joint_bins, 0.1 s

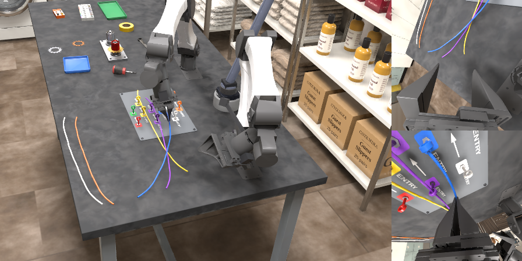R joints 59 35 77 55 72 -19, 247 94 42, -16 34 -93, -97 12 21, 2. L joints -77 -19 137 75 51 22, 199 367 113, 58 -31 -75, -81 -32 -49, 75. Camera 593 1332 940, -27 -76 -59, -95 30 6

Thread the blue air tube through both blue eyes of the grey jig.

128 127 129 128 128 127 0 128 128 128 128 128 128 255
